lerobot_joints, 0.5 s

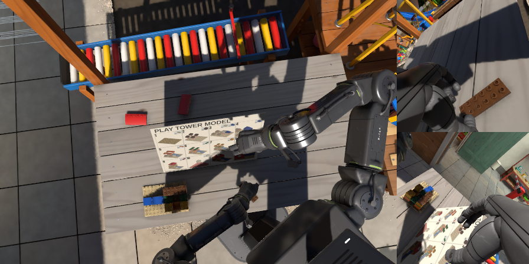R joints 100 55 -73 135 95 -70 28, 368 -80 1149, 0 0 -100, 54 84 0, 42, tips 13 12 104, 20 67 106, 6 66 105, -8 34 55, -18 33 50. L joints 35 32 -92 129 28 -58 10, 212 -40 804, 1 0 -100, -5 100 0, 27, tips 13 -12 91, 13 -66 92, 5 -37 62, -9 -34 55, -18 -33 50. Torso joints 746. Base. Camera 402 90 1933, 12 -12 -98, -65 -76 1
{"right_j1.pos": 100.0, "right_j2.pos": 54.5, "right_j3.pos": -73.0, "right_j4.pos": 134.9, "right_j5.pos": 95.4, "right_j6.pos": -70.1, "right_j7.pos": 27.6, "right_grip.pos": 52, "right_thumb_x.pos": 12.7, "right_thumb_y.pos": 11.6, "right_thumb_z.pos": 104.3, "right_index_x.pos": 19.5, "right_index_y.pos": 66.6, "right_index_z.pos": 105.5, "right_middle_x.pos": 5.9, "right_middle_y.pos": 66.4, "right_middle_z.pos": 104.9, "right_ring_x.pos": -8.4, "right_ring_y.pos": 33.7, "right_ring_z.pos": 55.3, "right_little_x.pos": -18.3, "right_little_y.pos": 33.1, "right_little_z.pos": 49.9, "left_j1.pos": 35.3, "left_j2.pos": 32.5, "left_j3.pos": -92.2, "left_j4.pos": 129.4, "left_j5.pos": 28.0, "left_j6.pos": -58.2, "left_j7.pos": 9.6, "left_grip.pos": 33, "left_thumb_x.pos": 13.0, "left_thumb_y.pos": -12.0, "left_thumb_z.pos": 90.7, "left_index_x.pos": 13.0, "left_index_y.pos": -66.3, "left_index_z.pos": 91.7, "left_middle_x.pos": 5.4, "left_middle_y.pos": -36.5, "left_middle_z.pos": 62.3, "left_ring_x.pos": -8.7, "left_ring_y.pos": -33.8, "left_ring_z.pos": 55.2, "left_little_x.pos": -17.7, "left_little_y.pos": -32.7, "left_little_z.pos": 49.9, "t1.pos": 745.5, "forward.pos": 0.0, "left.pos": 0.0, "turn_left.pos": 0.0}

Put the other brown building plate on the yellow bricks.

{"right_j1.pos": 100.0, "right_j2.pos": 54.5, "right_j3.pos": -73.0, "right_j4.pos": 134.9, "right_j5.pos": 95.4, "right_j6.pos": -70.1, "right_j7.pos": 27.6, "right_grip.pos": 52, "right_thumb_x.pos": 12.7, "right_thumb_y.pos": 11.9, "right_thumb_z.pos": 104.2, "right_index_x.pos": 19.5, "right_index_y.pos": 66.7, "right_index_z.pos": 105.5, "right_middle_x.pos": 6.3, "right_middle_y.pos": 66.8, "right_middle_z.pos": 104.9, "right_ring_x.pos": -8.4, "right_ring_y.pos": 34.3, "right_ring_z.pos": 54.5, "right_little_x.pos": -18.1, "right_little_y.pos": 33.1, "right_little_z.pos": 50.0, "left_j1.pos": 36.1, "left_j2.pos": 30.1, "left_j3.pos": -94.4, "left_j4.pos": 127.6, "left_j5.pos": 28.1, "left_j6.pos": -57.5, "left_j7.pos": 9.0, "left_grip.pos": 34, "left_thumb_x.pos": 13.1, "left_thumb_y.pos": -12.0, "left_thumb_z.pos": 90.7, "left_index_x.pos": 12.8, "left_index_y.pos": -66.2, "left_index_z.pos": 91.8, "left_middle_x.pos": 5.3, "left_middle_y.pos": -36.7, "left_middle_z.pos": 62.2, "left_ring_x.pos": -8.8, "left_ring_y.pos": -33.4, "left_ring_z.pos": 55.8, "left_little_x.pos": -18.1, "left_little_y.pos": -32.6, "left_little_z.pos": 49.5, "t1.pos": 745.2, "forward.pos": 0.1, "left.pos": -0.1, "turn_left.pos": 0.0}
